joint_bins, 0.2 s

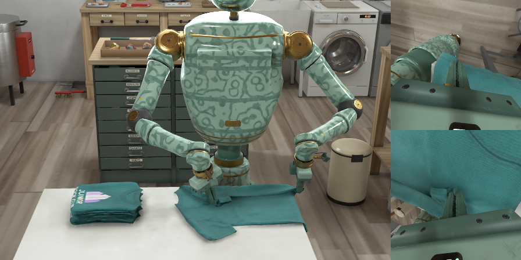R joints 40 25 -62 86 90 -97 44, 389 -84 815, -18 26 -95, 54 -78 -32, 4. L joints 25 44 -54 106 91 -115 -4, 293 241 810, -26 1 -97, 97 -2 -26, 3. Torso joints 405. Base. Camera 2121 -178 1803, -92 2 -38, 2 100 1

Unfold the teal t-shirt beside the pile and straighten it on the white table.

128 128 128 128 128 128 128 2 129 128 128 128 129 127 129 0 128 128 128 128
